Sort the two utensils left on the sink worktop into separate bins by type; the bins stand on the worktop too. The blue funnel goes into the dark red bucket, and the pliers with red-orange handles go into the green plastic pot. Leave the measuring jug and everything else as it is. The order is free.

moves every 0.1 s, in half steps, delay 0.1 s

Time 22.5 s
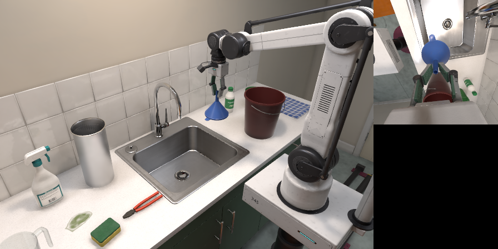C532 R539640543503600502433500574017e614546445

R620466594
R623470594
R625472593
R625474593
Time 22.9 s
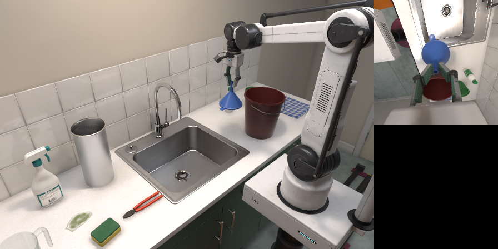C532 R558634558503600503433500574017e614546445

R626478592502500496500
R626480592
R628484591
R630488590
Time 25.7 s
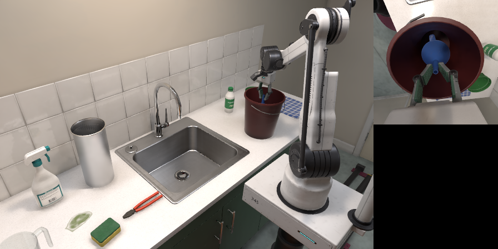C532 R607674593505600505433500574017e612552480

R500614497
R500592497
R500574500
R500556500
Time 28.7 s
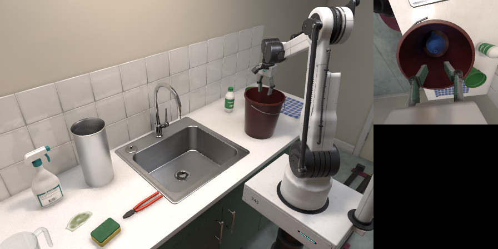C532 R608660593505600505432500574045e612550475

R501452502
hold
R500486500
hold
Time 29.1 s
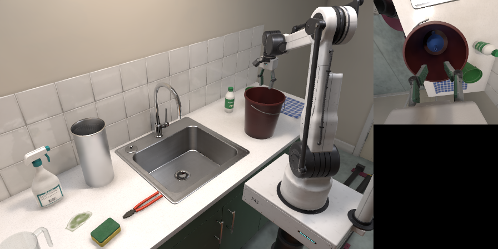C532 R608653593505600505432500574045e613549471

hold
R500500500
hold
R499502498500500500513
R493502493
R481502484
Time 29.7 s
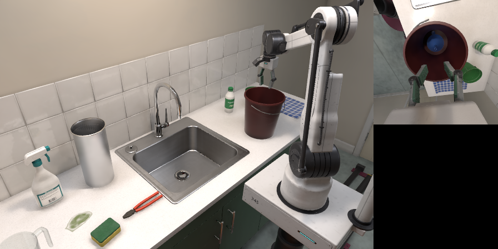C532 R608653593505600505432500574045e613549471

R464504467
R443508447
R421512426498500501500
R405514411
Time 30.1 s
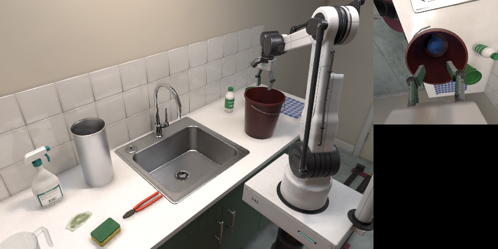C532 R603653589505600505432500574058e612548468

R393518401
R390520396
R386522394
R386524394498500504500
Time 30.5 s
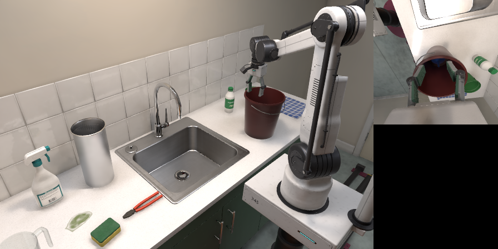C532 R588656575505600504432500574058e611547458

R386526394
R387528396
R386530397
R386532397
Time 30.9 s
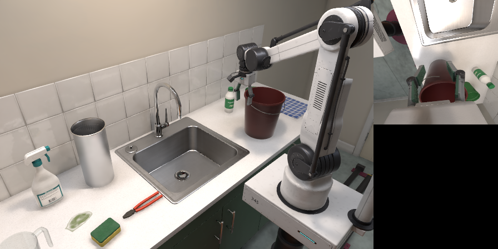C532 R570660558504600504432500574058e612546450

R386534397497500502500
R386534397
R387534399
R387534399
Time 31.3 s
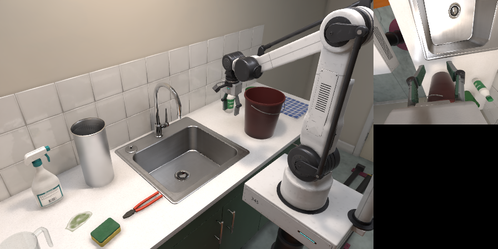C532 R553665542504600504433500574058e612546447

R394532406497500502500
R402530413
R405530418496500505500
R404532416
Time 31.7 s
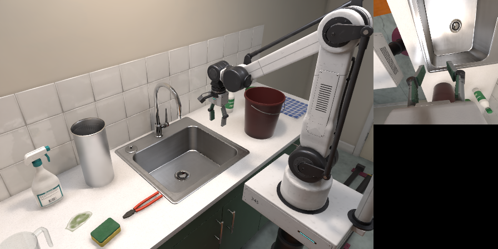C532 R536670527504600503433500574058e610546449

R399534410
R393536404
R388538400
R387540399497500502500
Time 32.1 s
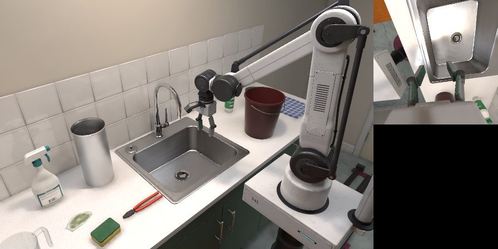C532 R521675513502600503433500574058e605547451

R386540397
R386540397
R386538397
R384540398
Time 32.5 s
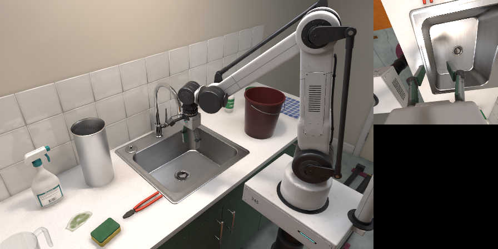C532 R504681498502600502433500574058e594548454

R385540400
R385542400
R387546399497500502500
R387548399
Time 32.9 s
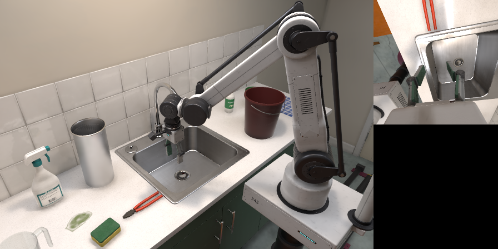C532 R486687482502600502433500574058e580552454

R391554401
R393556404
R407560417
R423560429498500504500
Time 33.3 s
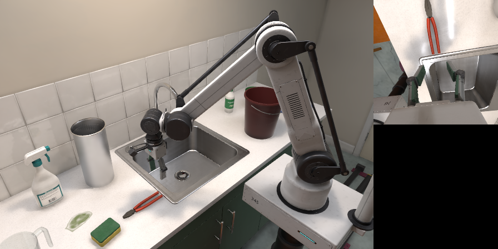C532 R469695466501600501433500574058e564558452

R447552452
R469542470
R485526486
hold
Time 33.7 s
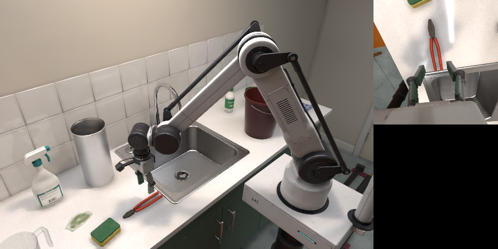C532 R459704457500600501433500574058e553564449

R498506497
hold
hold
R500500500
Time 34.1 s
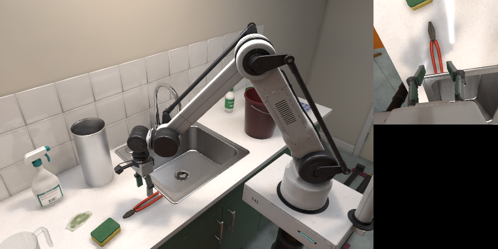C532 R458705456500600500433500574058e551565449

hold
R500506500
R500516500
R499534498
R497550500
R497564500
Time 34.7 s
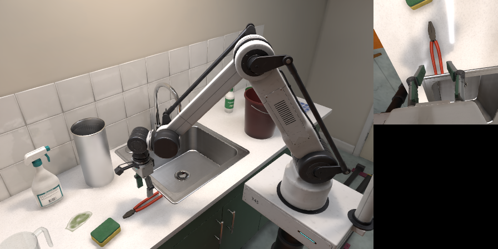C532 R459707456500600500433500574058e550566449

R497572500
R497572500
R499566498
R500552500
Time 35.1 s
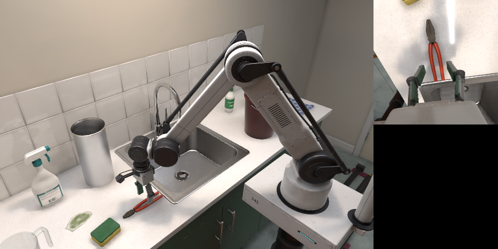C532 R458718456500600500433500574058e543572450

R500538500499500498492
R500524500
R500514500
R500508500
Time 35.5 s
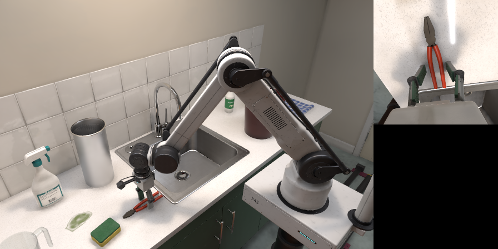C532 R458725456500600500433500574050e538576450

hold
hold
R500500500500500500460
R500500500500500500460
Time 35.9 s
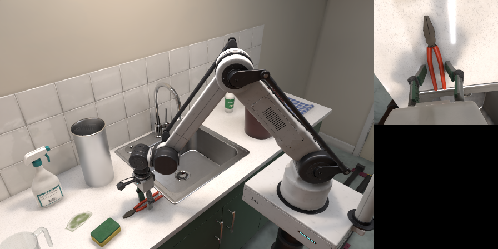C532 R458726456500600500433500574050e538576450

R500500500500500500460
R500500500500500500461
hold
hold
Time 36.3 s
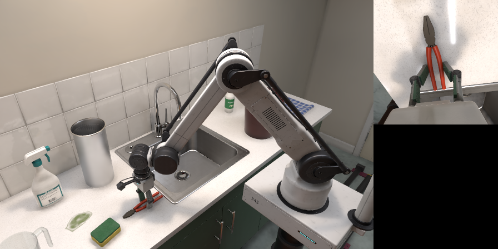C532 R458726456500600500433501574038e538576450

R500492500501504502500
R501484502501508502500
R505464504502518499500
R511446505502528496500
R519430513502540496500
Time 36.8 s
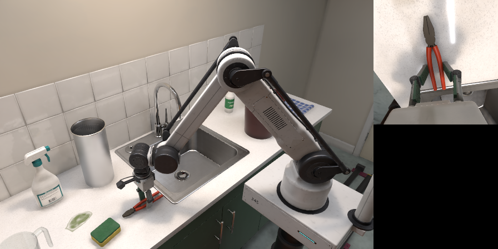C532 R458724456500600500435500576038e539575450

R531420520502546496500
R544416528502550496500
R556418534504550495500
R558426537503546493500
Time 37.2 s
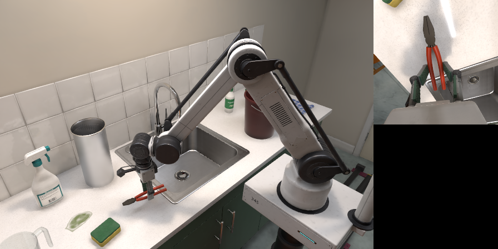C532 R462713459502600501454500589038e548568450

R557438536501540494500
R545454529502530496500
R535470522500520497500
R521482512502512499500
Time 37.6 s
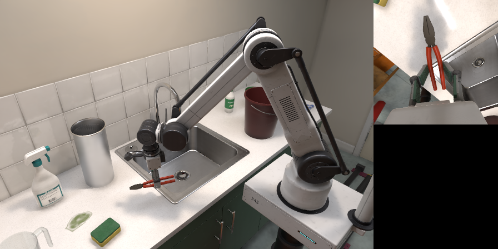C532 R471702464505600501476500597038e558561452

hold
hold
hold
hold
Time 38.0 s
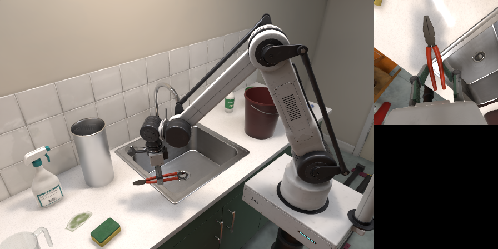C532 R473700466506600501481500598038e561560452

R508498504499502498500
R515496511499506498500
R533492523500516497500
R548486537500524497500
R569480552501534494500
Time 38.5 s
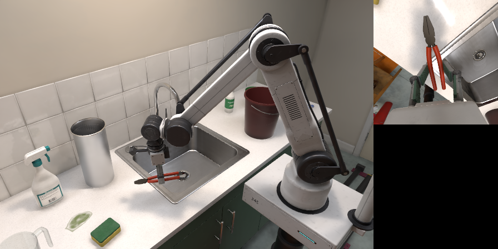C532 R475700467507600501484500599038e562559452

R581476563500542493500
R591474573500546493500
R593474576500550493500
R593472579499550491500
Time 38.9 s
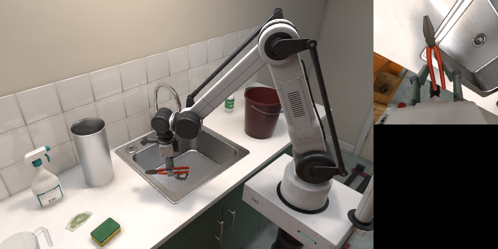C532 R486697476509600499504500600038e570556455

R590472579499552491500
R585472579499552491500
R584472580499552491500
R581472583499550491500
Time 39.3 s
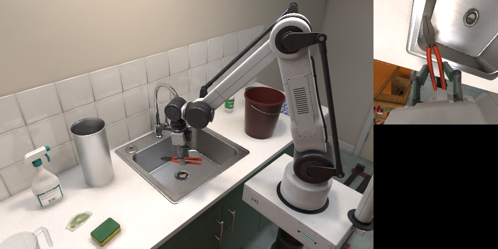C532 R500692489513599495531501595038e579553458

R576472583496550491500
R573472586496550491500
R570470585494550492500
R567470587494552492500
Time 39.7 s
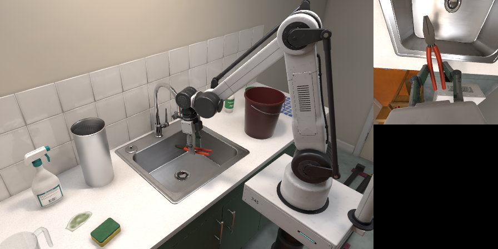C532 R512688502515598489556501583038e586551461

R564470587495552493500
R558470589495552493500
R556470590494550492500
R552470591493550493500
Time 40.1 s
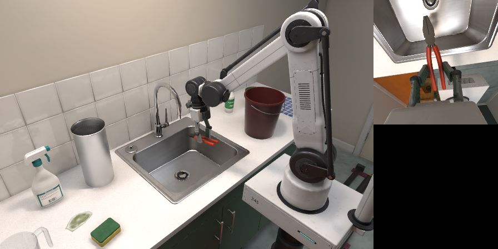C532 R522684515514597482577501564038e590551464

R549470593491550494500
R548470596491550494500
R546468600492550496500
R545468605490550497500
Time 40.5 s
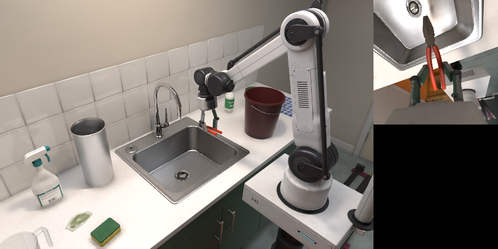C532 R530679530511596474591500541038e592551470

R546466610490550497500
R546468614489550498500
R548468616489550498500
R550470616487550499500
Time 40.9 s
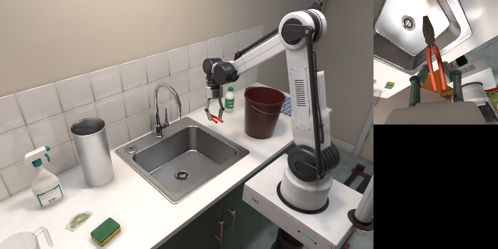C532 R537674547505594466599500515038e593553478

R550470616487550499500
R552472618486550500500
R553474617487550502500
R553476617488550504500
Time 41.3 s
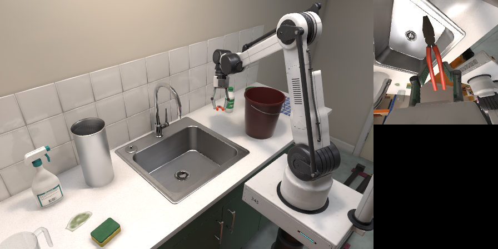C532 R545669565495591459599500488038e594557488

R553478617488550504500
R553478617486550505500
R556480617487550506500
R556482617487550506500
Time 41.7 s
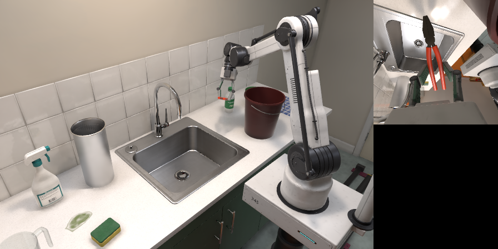C532 R553666583482588456592500462038e598562499

R559484618489550508500
R557486619487548509500
R560488619488548511500
R561488621489548513500
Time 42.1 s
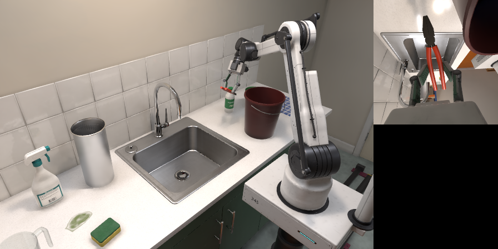C532 R561663601467584457579500438038e603569511

R564490621490550514500
R567492622490550514500
R569494622492550516500
R571498621492550516500
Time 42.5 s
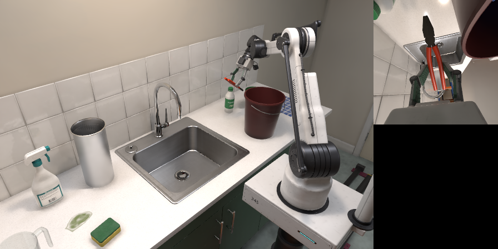C532 R571661620450578462560500420038e609577522

R573498620493550517500
R574502619493550517500
R576502618494550519500
R580506617497548520500
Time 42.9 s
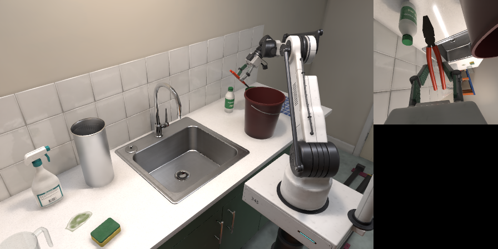C532 R581661639436572474537500407038e617588531

R582506616497548520500
R582510613499548520500
R580510610499548520500
R574512597501544519500
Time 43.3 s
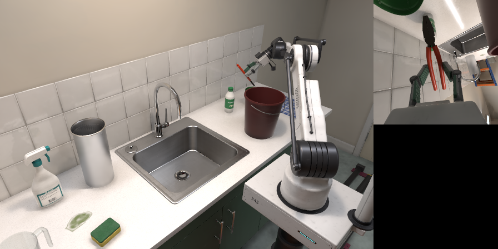C532 R594662657424564490513499401038e626599539

R563510583502536516500
R547508560503528510500
R532504541502518506500
R516502523502512503500
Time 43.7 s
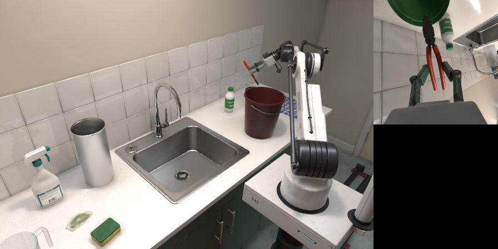C532 R604664671418557506492499400038e632608543

R508500511501506502500
hold
hold
R500500500
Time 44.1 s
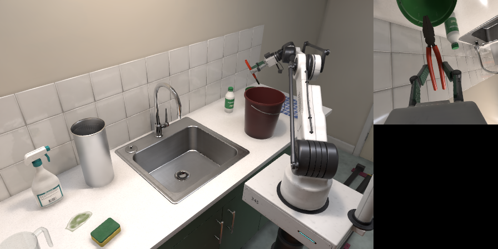C532 R607664674418556511487500401038e634610543

hold
R500502500
R500510497
R503522493
R506546488499500498500
R508572484
